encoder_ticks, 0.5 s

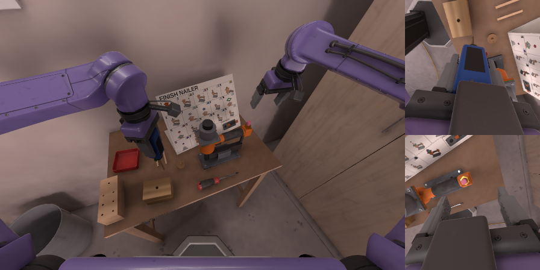R joints 131 48 67 94 -39 -102 63, 554 -228 313, 25 5 -97, 19 -98 0, 84. L joints 130 51 77 120 84 112 -67, 384 148 280, 0 -3 -100, 99 -14 1, 46. Torso joints 710. Base. Head 0 49. Camera 129 0 623, 66 0 -76, 0 -100 0
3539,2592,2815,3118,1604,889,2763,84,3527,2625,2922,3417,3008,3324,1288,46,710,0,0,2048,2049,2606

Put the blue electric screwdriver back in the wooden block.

3539,2593,2815,3118,1603,890,2763,84,3528,2755,2909,3578,2984,3310,1528,36,710,0,0,2048,2048,2606
